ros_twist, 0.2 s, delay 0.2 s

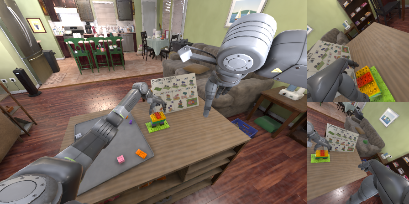R 438 7 427, 0 0 -100, 100 0 0, 96, tips 15 -12 123, 21 106 124, 4 106 125, -13 107 122, -28 104 102. L 627 273 143, 0 0 -100, -75 67 0, 91, tips 16 5 124, 23 -100 126, 6 -102 125, -10 -40 66, -21 -39 60. Base. Camera 74 39 661, 73 35 -59, 43 -90 0

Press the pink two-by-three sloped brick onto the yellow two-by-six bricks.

right_twist: {linear: {x: -0.001, y: 0.002, z: 0.001}, angular: {x: 0.00, y: 0.00, z: 0.00}}
right_gripper: {position: 0.096}
right_thumb: {thumb_x: 0.000, thumb_y: 0.000, thumb_z: 0.000}
right_index: {index_x: 0.000, index_y: 0.000, index_z: 0.000}
right_middle: {middle_x: 0.000, middle_y: 0.000, middle_z: 0.000}
right_ring: {ring_x: 0.000, ring_y: 0.000, ring_z: 0.000}
right_little: {little_x: 0.000, little_y: 0.000, little_z: 0.000}
left_twist: {linear: {x: -0.118, y: 0.111, z: -0.013}, angular: {x: 0.00, y: 0.00, z: 0.66}}
left_gripper: {position: 0.057}
left_thumb: {thumb_x: 0.004, thumb_y: -0.014, thumb_z: 0.001}
left_index: {index_x: 0.000, index_y: 0.055, index_z: 0.000}
left_middle: {middle_x: 0.000, middle_y: 0.043, middle_z: 0.000}
left_ring: {ring_x: 0.000, ring_y: 0.000, ring_z: 0.000}
left_little: {little_x: 0.000, little_y: 0.000, little_z: 0.000}
cmd_vel: {linear: {x: 0.000, y: 0.000}, angular: {z: 0.00}}
